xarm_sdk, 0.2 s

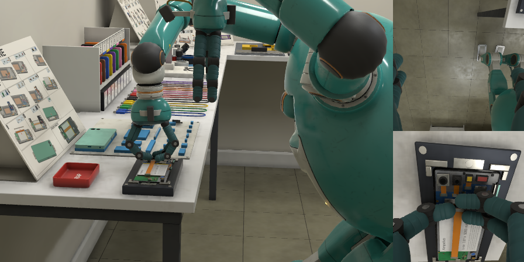R 463 53 791, -6 4 -100, -99 -14 6, 3, tips 0 -12 130, 12 5 128, -12 11 131. L 321 382 1038, 0 0 -100, 0 -100 0, 126, tips 0 75 145, 12 -74 147, -12 -74 147. Base. Camera 250 1468 1251, 8 -96 -26, -100 -9 2
right.set_servo_cartesian([462.8, 53.0, 790.7, 176.7, 2.9, -82.2])
right.set_gripper_position(17)
right.move_thumb(0.0, -11.9, 129.6)
right.move_index(11.5, 4.6, 128.5)
right.move_middle(-11.5, 10.9, 131.4)
left.set_servo_cartesian([320.7, 382.3, 1038.3, 179.9, -0.1, 0.0])
left.set_gripper_position(850)
left.move_thumb(0.0, 75.1, 145.4)
left.move_index(11.5, -74.0, 146.6)
left.move_middle(-11.5, -74.0, 146.6)
base.move(0.0, 0.0, 0.0)

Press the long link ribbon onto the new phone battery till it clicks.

right.set_servo_cartesian([462.8, 53.1, 788.4, 176.7, 2.8, -82.2])
right.set_gripper_position(0)
right.move_thumb(0.0, -8.0, 127.5)
right.move_index(11.5, 5.0, 128.4)
right.move_middle(-11.5, 4.5, 128.1)
left.set_servo_cartesian([321.0, 382.4, 1038.3, 179.9, -0.1, 0.0])
base.move(-0.2, 0.0, 0.0)
